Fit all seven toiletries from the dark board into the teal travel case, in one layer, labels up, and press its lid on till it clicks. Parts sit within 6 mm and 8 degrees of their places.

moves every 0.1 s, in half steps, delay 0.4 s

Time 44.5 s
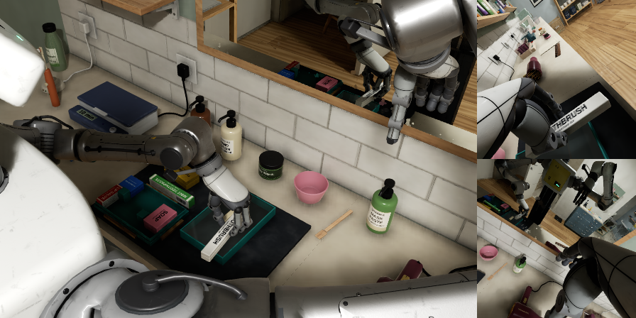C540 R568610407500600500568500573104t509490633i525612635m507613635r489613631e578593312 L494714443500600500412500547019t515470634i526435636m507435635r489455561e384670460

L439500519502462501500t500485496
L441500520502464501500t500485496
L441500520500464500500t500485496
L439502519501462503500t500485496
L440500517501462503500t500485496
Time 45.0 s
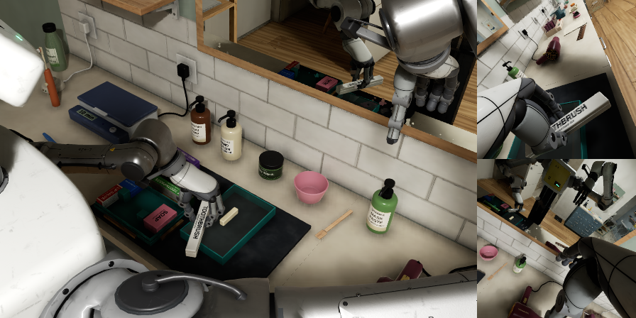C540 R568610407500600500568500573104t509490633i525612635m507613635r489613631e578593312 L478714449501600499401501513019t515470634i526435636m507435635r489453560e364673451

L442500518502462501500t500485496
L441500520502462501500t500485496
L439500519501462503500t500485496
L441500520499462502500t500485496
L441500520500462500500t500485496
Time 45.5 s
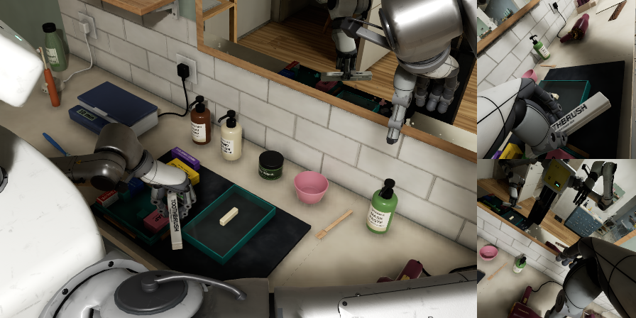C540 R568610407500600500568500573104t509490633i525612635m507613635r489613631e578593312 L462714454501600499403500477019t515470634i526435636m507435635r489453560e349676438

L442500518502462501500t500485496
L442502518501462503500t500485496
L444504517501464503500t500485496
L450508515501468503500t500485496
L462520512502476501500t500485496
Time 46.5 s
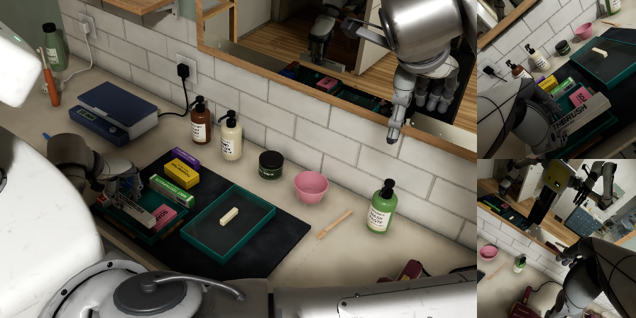C540 R568610407500600500568500573104t509490633i525612635m507613635r489613631e578593312 L433717464501600500437500423019t515470634i526435636m507435635r489453560e335681413

Lt499485496
Lt499485496
L501498498t499485496m499507498
Lt499485496
Lt499485496
Lt499485496
Lt499485496
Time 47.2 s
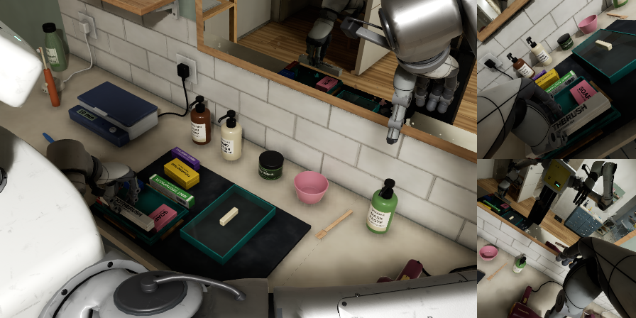C540 R568610407500600500568500573104t509490633i525612635m507613635r489613631e578593312 L432719464500600499438499422019t515470634i526435636m507435635r489453560e335681412

Lt499485496
L499500497503500499500t499485496
L499500497506504501500t499485496
L500502496506504501500t499485496
L499506497t499485496
L499512497t498485496
L499514497t498485496
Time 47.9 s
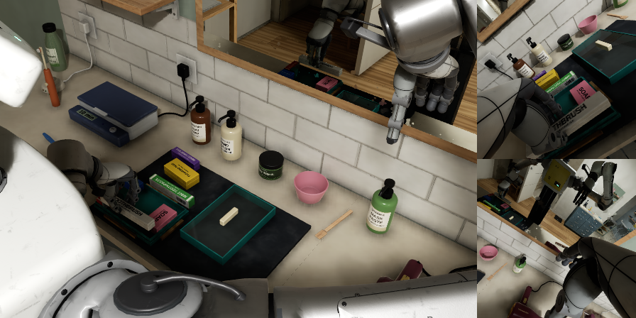C540 R568610407500600500568500573104t509490633i525612635m507613635r489613631e578593312 L433719464500600501438501422019t515470634i526435636m507435636r489453560e335681412

L498512499t498485496
L500506500t498485496
L500502500t498485496
L500502500t498485496
L499504502t498485496
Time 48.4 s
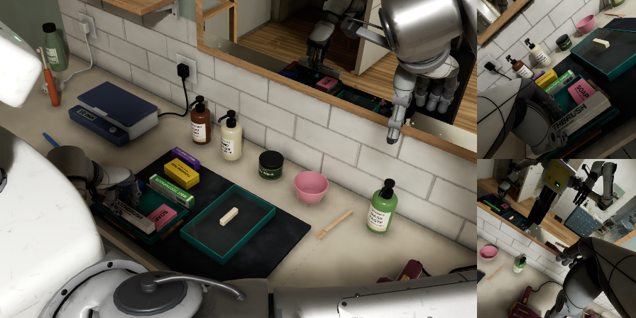C540 R568610407500600500568500573104t509490633i525612635m507613635r489613631e578593312 L433722464500600503436502423019t515470634i526435636m507435636r489453560e335682410

Lt498485496
L498504499t498485496
L499510497t498485496
L499514497t498485496
L499514497t498485496
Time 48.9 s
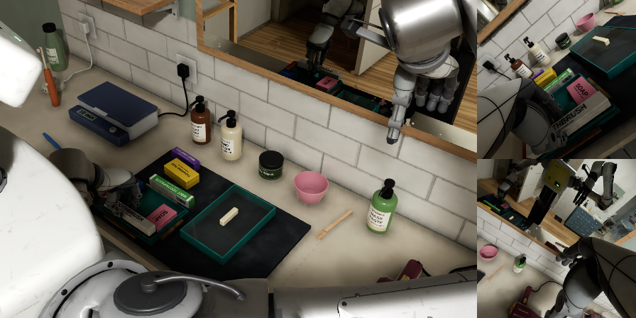C540 R568610407500600500568500573104t509490633i525612635m507613635r489613631e578593312 L433724465500600503436502423019t515470634i526435636m507435636r489453560e336682410

L497512497t497486496
Lt497486496m500508497
Lt497486496
Lt497486496i499507497
Lt497486496
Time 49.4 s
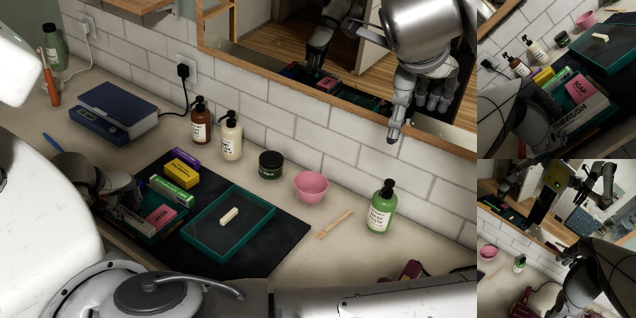C540 R568610407500600500568500573104t509490633i525612635m507613635r489613631e578593312 L433727465500600503436502423019t515470634i526435636m507435636r489453560e336683408

Lt498493499i499504499m500504499
L498500499t500501500i500500501m500501500
Lm500499500
Li500499500
Lt500500499m500499499
Lt500501500i500499500m500499500
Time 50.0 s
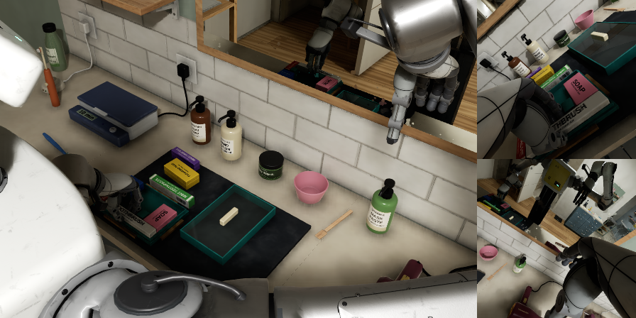C540 R568610407500600500568500573104t509490633i525612635m507613635r489613631e578593312 L433727465500600503436502423020t515470634i526434636m507435636r489453560e336683408

Lt499505500i500495500m500495500
Lt499508500i500490499m500489499r500502505
L499482497t498509500i500488499m500487499r500503507
L500454500498500499500i500491500r500503507
L506442516496500500500t500502500i500495500r500501506
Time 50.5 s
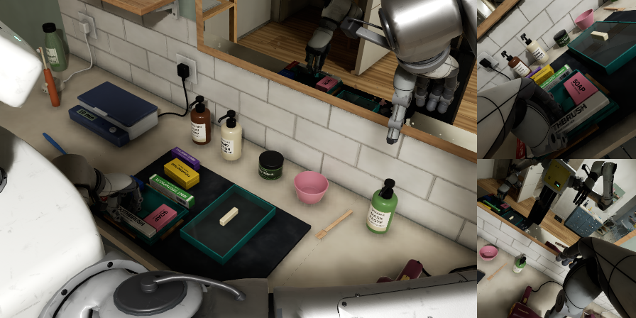C540 R568610407500600500568500573104t509490633i525612635m507613635r489613631e578593312 L433728465500600503437502423024t515472634i526432636m507432636r489453560e336683408

L518450543496502500500
L529466572t500498500r500500503
L539482590498502499500
L542492598
L542496598500502500500
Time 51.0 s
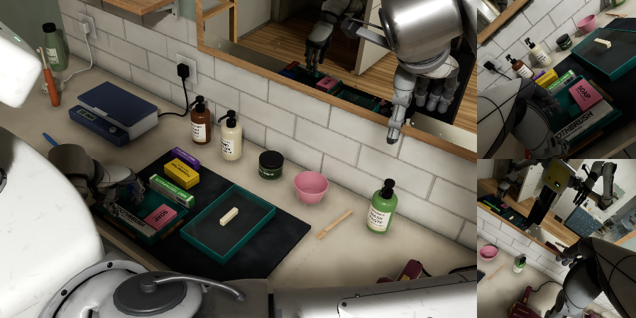C540 R568610406500600500568500573104t509490633i525612635m507613635r489613631e578593312 L434719467500600501436501423046t513481634i526419636m507419635r489457569e337681417

L541498599
L544498598503502499500
L544498598
L542500598501502498500
L540502592
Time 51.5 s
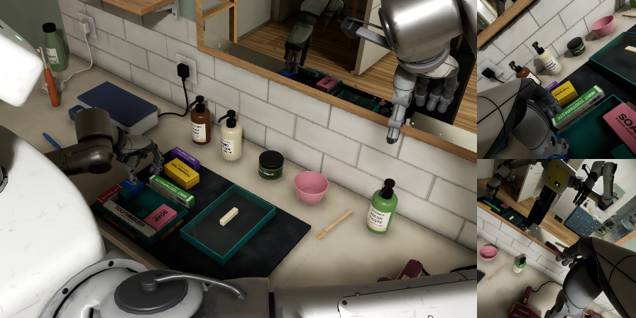C540 R568610407500600500568500573104t509490633i525612635m507613635r489613631e578593312 L445716493499600499435499424045t514480634i526419635m507419635r489457571e351678437

L538506587503502499500
L529518568
L518536539
L506536516
L501518503
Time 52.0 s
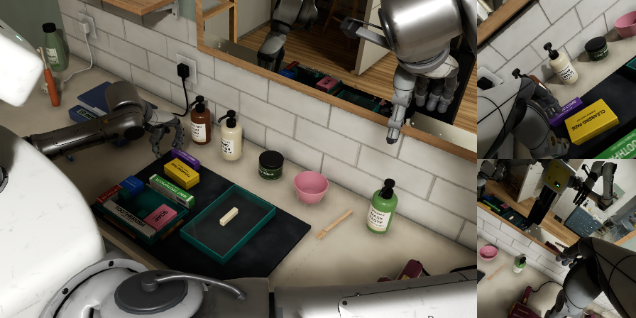C540 R568610407500600500568500573104t509490633i525612635m507613635r489613631e578593312 L456716520500600498433499425045t514480634i526419635m507419635r489457571e368673453

L499504497
hold
hold
L499510497t501496500i500503500m500504500
L499520497502502501500t501495500i500505500m500505500
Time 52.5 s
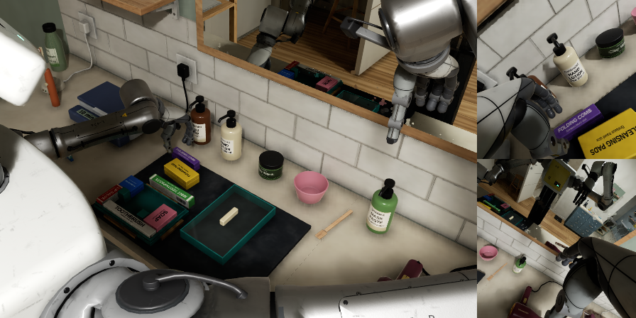C540 R568610407500600500568500573104t509490633i525612635m507613635r489613631e578593312 L460723528500600499433499426045t514480634i526419635m507419635r489457571e374674454

L501522498t501495500m500505500
L501520498t501496500i500505500m500505500
L500514496t501496500i500505500m500505500
L499506497t501496500i500505500m500505500
Lt501496500i500505500m500505500
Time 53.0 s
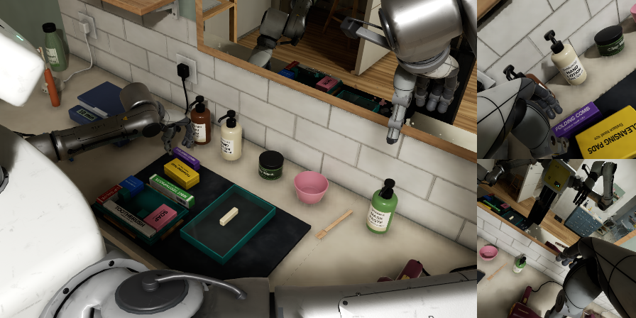C540 R568610407500600500568500573104t509490633i525612635m507613635r489613631e578593312 L460726528500600500432500426037t514476634i526422635m507423635r489457571e375675453

Lt501496500i500505500m500505500
L499498497t501496500i500505500m500505500
Lt501496500i500505500m500506500
Lt500498499i499501499m499502499
Lt501492498i499503499m499503498r500500498
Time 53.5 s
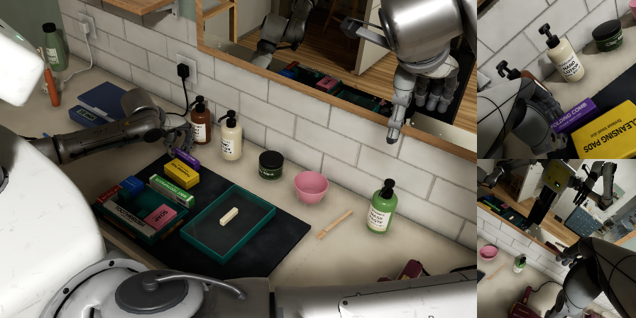C540 R568610407500600500568500573104t509490633i525612635m507613635r489613631e578593312 L460729528500600500432500426024t515470634i526430635m507430636r489457571e375676452

Lt501486496i499505498m499505497r500500497
L499494497t501485496i499506498m500506497r500500497
L499470497t501486496i499507498m500507497r500500497
L499442497t501486496r500500497
L497430492500508500500t501486496r500500497e482468525
